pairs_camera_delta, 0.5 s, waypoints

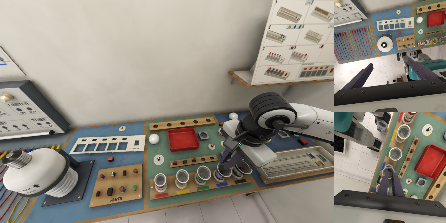R 213 187 413, 0 73 68, -34 -64 69, 13. L -368 19 126, 0 73 68, 99 -7 7, 128. Base. Head -6 43. Camera 550, 0 -73 -68

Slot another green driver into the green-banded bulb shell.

R: position x=-25 y=-22 z=+4 rotation rx=-0.1 ry=-39.7 rz=-37.1 grip=+9 | L: position x=+0 y=+0 z=+0 | base forward=+0 left=+0 turn_left=+0.0
